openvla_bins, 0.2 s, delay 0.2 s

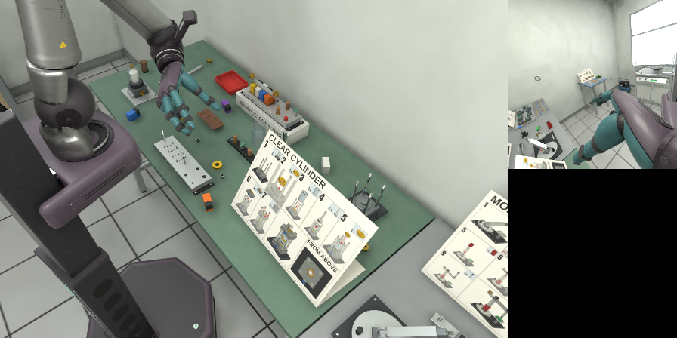R -108 -112 784, 67 73 12, -40 48 -78, 96, tips 15 -12 123, 23 106 124, 6 106 125, -10 40 66, -22 39 60. Base. Camera 1009, 0 -66 -75

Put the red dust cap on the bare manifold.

130 128 133 126 122 129 214 128 137 129 129 116 129 129 118 128 128 128 128 128 128 128 128 128 128
